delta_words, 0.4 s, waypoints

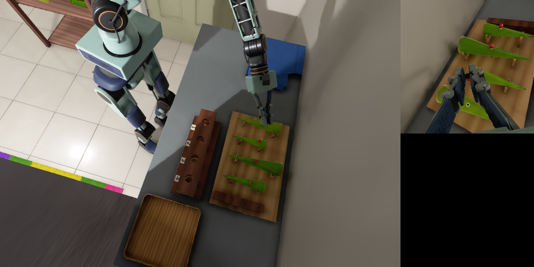R 290 774 350, 26 62 -74, -94 1 -33, 10. Base. Camera 950, 3 94 35, 100 -4 0

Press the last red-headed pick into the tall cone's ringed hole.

R right 1 down 12 away 16 tipaway 0 close 10 B500500500
